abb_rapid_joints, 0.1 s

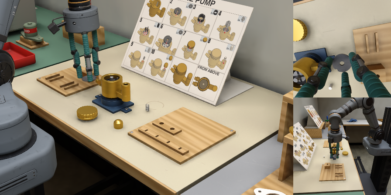R joints -69 52 23 99 -25 70 -30, 463 225 69, 0 -10 -100, -51 85 -8, 43. Torso joints 631. Camera -300 -847 633, 61 65 -44, 73 -69 -1
MoveAbsJ [-69.0,51.8,23.4,98.9,-25.4,69.8,-29.7], vmax, fine, tool0;
g_MoveTo 42.7;
Set_torso [631.2];

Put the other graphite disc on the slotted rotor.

MoveAbsJ [-66.8,51.0,19.7,95.3,-26.5,78.4,-47.0], vmax, fine, tool0;
g_MoveTo 37.0;
